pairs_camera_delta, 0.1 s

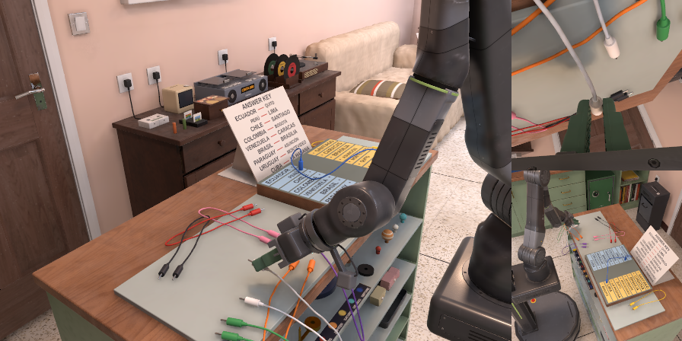R 14 166 775, -65 49 58, -60 14 -79, 12. Base. Camera 562, -4 -90 -43

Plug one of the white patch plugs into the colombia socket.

position x=+2 y=-27 z=-5 rotation rx=-9.0 ry=+8.9 rz=+13.8 grip=-11 | base forward=+0 left=+0 turn_left=+0.0
